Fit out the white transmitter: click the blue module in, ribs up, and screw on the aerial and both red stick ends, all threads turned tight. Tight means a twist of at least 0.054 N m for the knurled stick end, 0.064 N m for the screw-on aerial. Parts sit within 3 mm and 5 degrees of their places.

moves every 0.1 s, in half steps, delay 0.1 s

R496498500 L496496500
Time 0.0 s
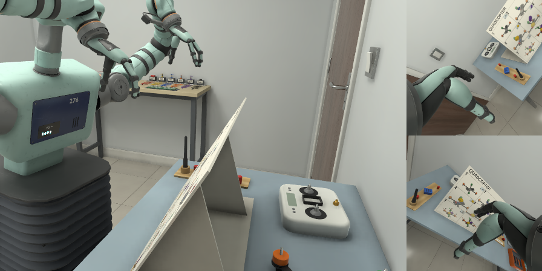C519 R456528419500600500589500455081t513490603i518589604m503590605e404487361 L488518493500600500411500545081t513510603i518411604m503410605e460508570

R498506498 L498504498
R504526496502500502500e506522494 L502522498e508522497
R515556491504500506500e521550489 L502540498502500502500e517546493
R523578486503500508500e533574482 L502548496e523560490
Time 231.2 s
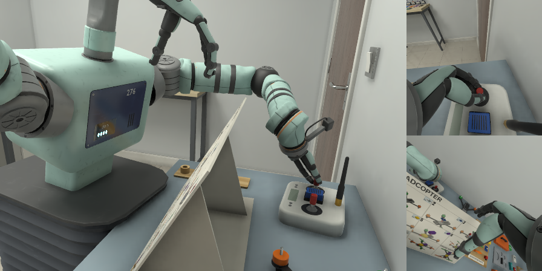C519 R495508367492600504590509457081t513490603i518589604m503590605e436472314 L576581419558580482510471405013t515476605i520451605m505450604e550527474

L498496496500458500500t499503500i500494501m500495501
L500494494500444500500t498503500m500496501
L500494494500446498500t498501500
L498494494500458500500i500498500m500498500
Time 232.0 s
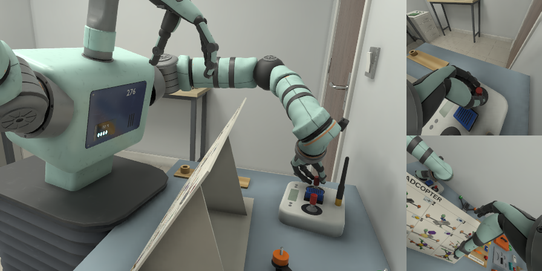C519 R495508367492600504590509457081t513490603i518589604m503590605e436472314 L576580418560580511553471420021t513478604i520444605m505444605e549520461

hold
hold
L500498502t500497500i500503500m500503500
Lt500495500i500506500m500505500
hold
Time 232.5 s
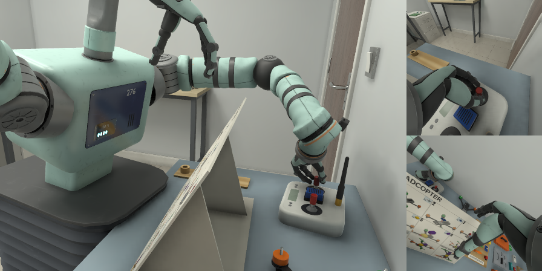C519 R495508367492600504590509457081t513490603i518589604m503590605e436472314 L577580418560580511553471420019t513476604i520445606m505445605e549520461

L498496502t500496500i500506500m500505500
Lt500499500i500506500m500505500
Lt500501500i500506500m500505500
Lt500495499i499503499m500502499
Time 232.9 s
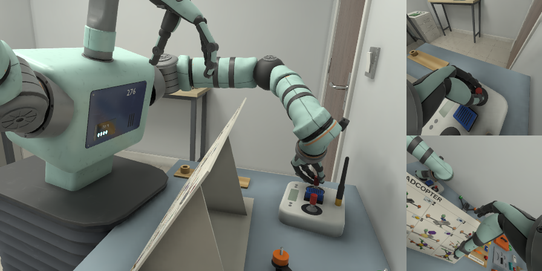C519 R494508367492600504590509457081t513490603i518589604m503590605e436472314 L576580418559580511553471420011t513474605i521452606m505449606e549520461

Lt502484495i498506497m500506496
Lt503474490i497510495m499510494
Lt504473488i497512494m499513493
L498496502500504500500
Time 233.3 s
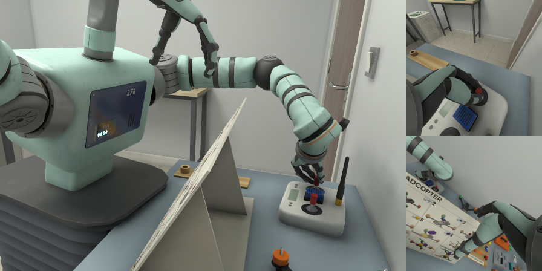C519 R495508367492600504590509457081t513490603i518589604m503590605e436472314 L577580418559580511553471420008t512472604i519453605m505449605e549520461

L496498504500520500500
L496498506498536500500
L497500508498550500500e505534546
L499500508500558498500e504542552
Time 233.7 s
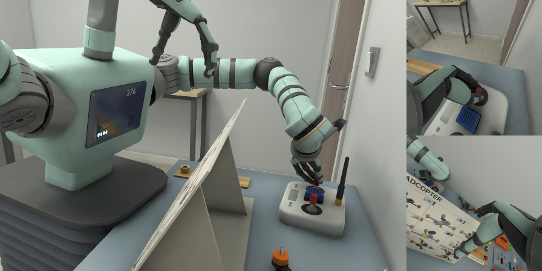C519 R494508367492600504590509457081t513490603i518589604m503590605e436472314 L577580419560580492526471408008t514472605i519453605m505450604e550523468

L500498506500554498500e503540550
L500498506500544500500
L500496502500526500500t499473488m499511496
hold
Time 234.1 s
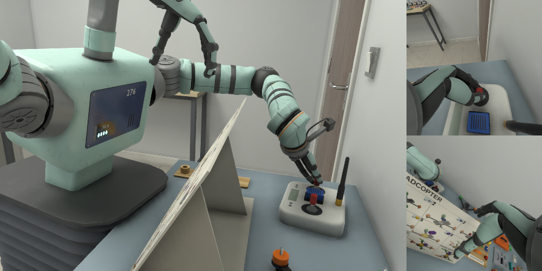C519 R495508367492600504590509457081t513490603i518589604m503590605e436472314 L577581419556580478502472404008t516473605i518453605m505452604e550529477

hold
Lt498473487i499511496m501509496
L498496500500500500500
Lt496473488
L498496502
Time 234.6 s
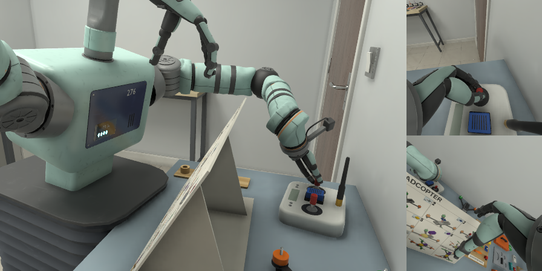C519 R495508367492600504590509457081t513490603i518589604m503590605e436472314 L577580419555580478501472404008t517473605i519453605m505451604e550529476

hold
Lt497477490i498509496m499509496
L496498502498498498500t498490497i499504499m499504499
L496498500498494498500t500501500i500499500m500499500
L494498500498490500500
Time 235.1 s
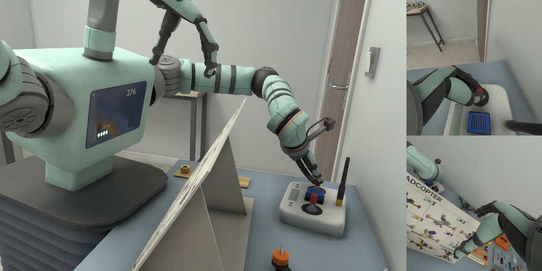C519 R495508367492600504590509457081t513490603i518589604m503590605e436472314 L577580419557580479504472404010t516474605i519452605m505451605e550528476

L494498500498484500500t500501500i500498500m500497500
L498496498498478500500t500501500i500498500m500497500
L498496498500472500500t500503499i500495500m500495500
L498496496500460500500t498504499i500494500m500495500
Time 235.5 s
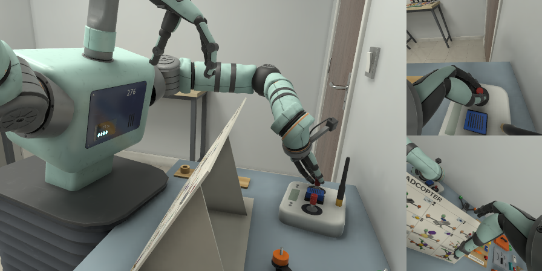C519 R495508367492600504590509457081t513490603i518589604m503590605e436472314 L577581419559580490523471407017t517477605i519448605m505447604e550525471

L500496496500448500500t497502500m500496501
L500494496500450500500t497500500
L500494496500462500500t498499500
L500496498500480500500
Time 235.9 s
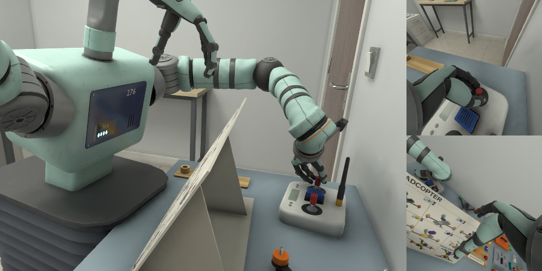C519 R495508367492600504590509457081t513490603i518589604m503590605e436472314 L577580418560580509550471419022t514478605i519444605m505444605e549520462

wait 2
L498496502500500500500t499500500
hold
Lt499495500i501504500m500505500
Lt500495500i501505500
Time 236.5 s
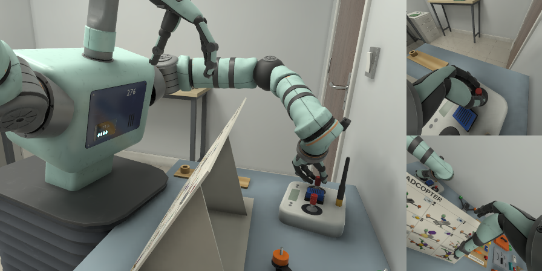C519 R495508367492600504590509457081t513490603i518589604m503590605e436472314 L577580418559580511553472420021t513478604i520444605m505444605e549520461

Lt500495500i500505500m500506500
Lt500495500i500506500m500506500
Lt500501500i500505500m500503500
Lt500501500i500506500m500500499
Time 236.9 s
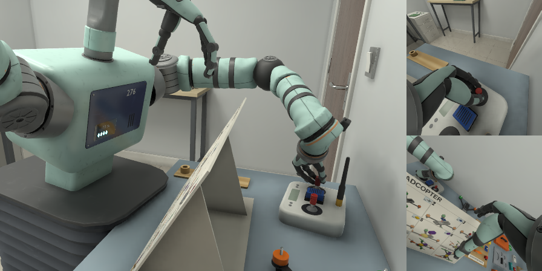C519 R495508367492600504590509457081t513490603i518589604m503590605e436472314 L577580418559580511553472420011t513474605i520451606m506449606e549520461

Lt500495498i499502499m500504498
Lt502483495i498506497m499508496
Lt502478492i498509495m499511495
Lt502480493i498509496
L498498502500506498500t503478491i498510496m499513494
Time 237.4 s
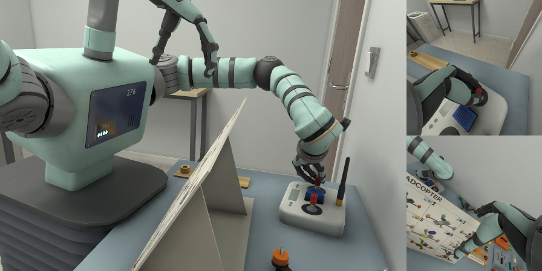C519 R495508367492600504590509457081t513490603i518589604m503590605e436472314 L577580418559580511553472420008t512472604i520454605m505450605e549520461

L498498502498522498500t503479492i498509497
L498500504498538500500
L500500506500548500500t504476490i497510495m499514493
L500500506500552500500t503473488i497511495m499515493
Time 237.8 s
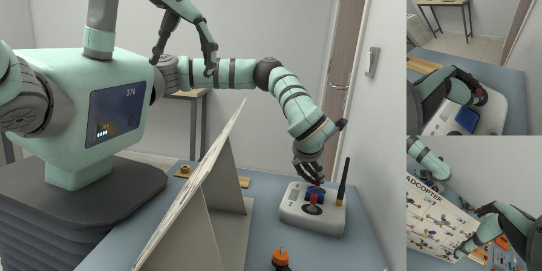C519 R494508367492600504590509457081t513490603i518589604m503590605e436472314 L577580419560580498535471411008t513473605i521454605m505451605e550523467

L500500504500548500500m500514494e503540546
L500500502500536500500
L500500500498518498500m501513495
L500498500498506498500
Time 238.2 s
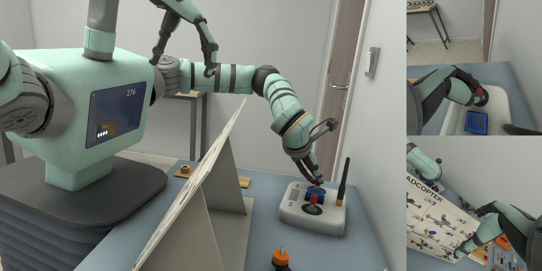C519 R495508367492600504590509457081t513490603i518589604m503590605e436473314 L577580419557580481507472404008t516474605i521454605m506452605e550528475

hold
Lt498471487i497510496m498512494
L498498500498498500500t498482494i498506498m499507497
L496498500498496500500t500497500i500501500m500501500
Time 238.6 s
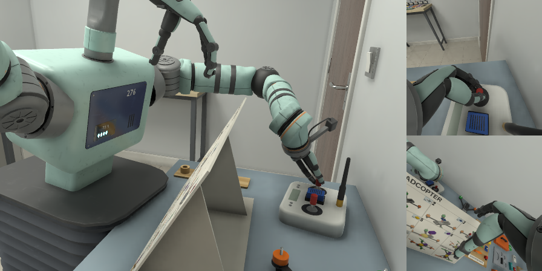C519 R495508367492600504590509457081t513490603i518589604m503590605e436473314 L578580419557580480506472404008t515474605i520455605m505452605e550528475

L496498500500492498500t501501500i501499500m501499500
L496498500500486498500t501501500i500498500m501498500
L496490498498486500500t500502499i500498499m501497500
L496470500498492500500t500502499i500497499m501497500
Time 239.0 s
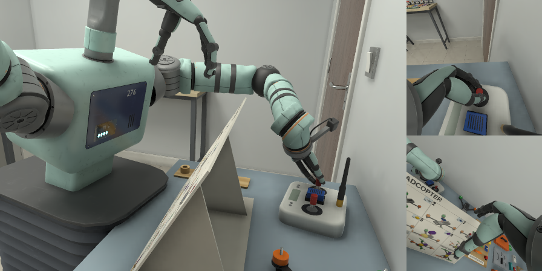C519 R495508367492600504590509457081t513490603i518589604m503590605e436473314 L577580419559580485514472405012t516476605i521453605m506451605e550526472

L496446502t499505499i501491500m500493500
L490426503500500500500t498505500i500489501m499492501
L478416506t498501500i499493501m499495501
L461420511t498505500i499492500m499493500e485416507
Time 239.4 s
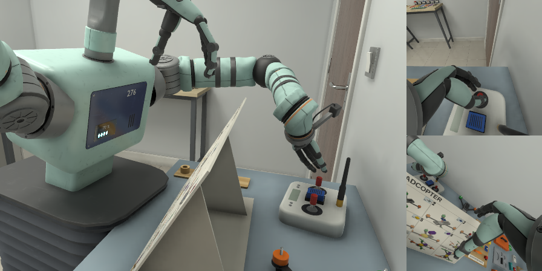C519 R495508367492600504590509457081t513490603i518589604m503590605e436473314 L575566419559579485515471406026t514481605i521442605m506443605e549514473

L449428517t498510500i499489500m500489500e481416509
L441438520t499515500i500485500m500484500e479426509
L445450518t499514500i500486500m500486500e478436506
L461462511e480448501
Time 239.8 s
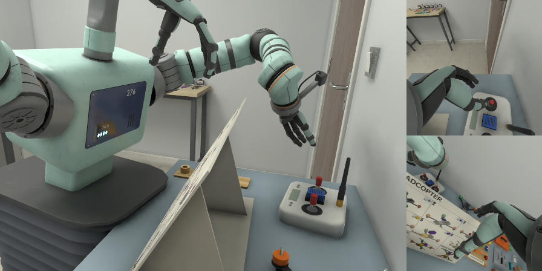C519 R495508367492600504590509457081t513490603i518589604m503590605e436472314 L565553422559579485515471406049t513491605i520430605m506430605e544496476

L476480506e490476499
L490488503e496492498
hold
hold
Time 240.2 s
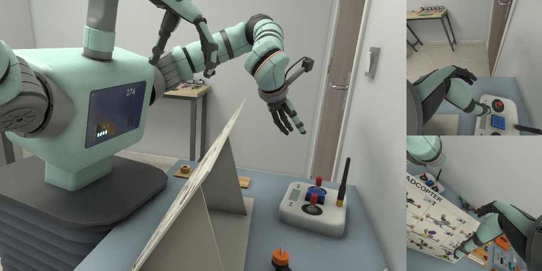C519 R495508367492600504590509457081t513490603i518589604m503590605e436472314 L561550423559580485516471406062t512498605i520424605m505424605e543492476

hold
hold
hold
L498498502
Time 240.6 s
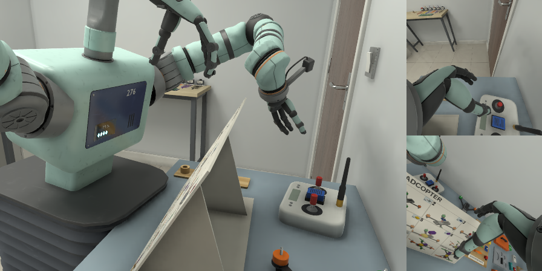C519 R494508367492600504590509457081t513490603i518589604m503590605e436472314 L560550424559580485516471406062t512498605i520424605m505424605e543492476

hold
hold
hold
hold
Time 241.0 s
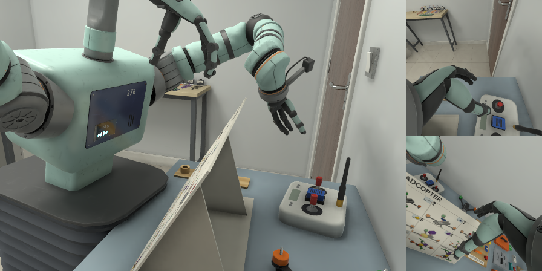C519 R495508367492600504590509457081t513490603i518589604m503590605e436472314 L560550424559580485516471406062t512498605i520424605m505424605e543492476

hold
hold
hold
hold
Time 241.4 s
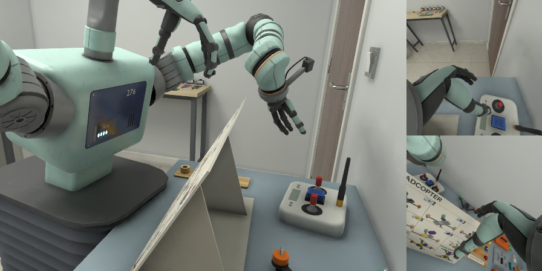C519 R495508367492600504590509457081t513490603i518589604m503590605e436472314 L560550424559580485516471406062t512498605i520424605m505424605e543492476

done
